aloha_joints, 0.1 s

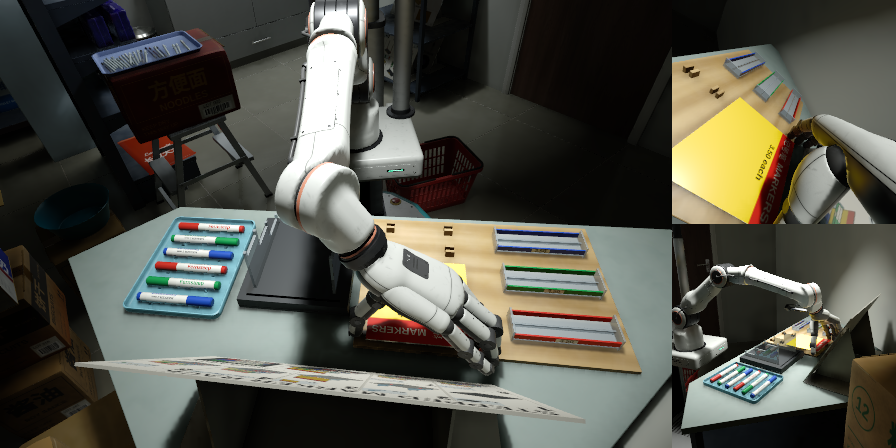R joints 6 45 57 15 83 -121, 788 52 19, 13 -3 -99, 22 98 0, 136, tips 22 -29 168, 30 161 169, 6 162 170, -17 163 164, -39 156 140. Torso joints 340. Base. Camera 1128 -48 593, -73 -2 -69, 4 100 -7
[0.110, 0.789, 0.998, 0.257, 1.449, -2.118, 1.00, 0.022, -0.029, 0.168, 0.030, 0.161, 0.169, 0.006, 0.162, 0.170, -0.017, 0.163, 0.164, -0.039, 0.156, 0.140, 0.340, 0.000, 0.000, 0.000]

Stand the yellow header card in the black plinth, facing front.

[0.109, 0.788, 0.994, 0.253, 1.453, -2.115, 1.00, 0.021, -0.029, 0.167, 0.030, 0.161, 0.169, 0.006, 0.162, 0.170, -0.017, 0.163, 0.165, -0.040, 0.159, 0.137, 0.340, 0.000, 0.000, 0.000]
